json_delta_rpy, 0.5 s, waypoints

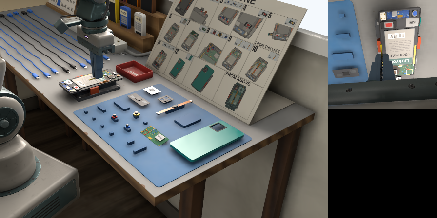R 373 -14 61, 1 0 -100, 31 95 1, 2. Camera -329 -668 509, 73 46 -50, 55 -84 3

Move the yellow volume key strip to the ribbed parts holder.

{"arm": {"position": {"x": -104.9, "y": -175.1, "z": 0.3}, "rotation": {"roll": -0.5, "pitch": 0.5, "yaw": 0.1}, "grip": 0.00}}
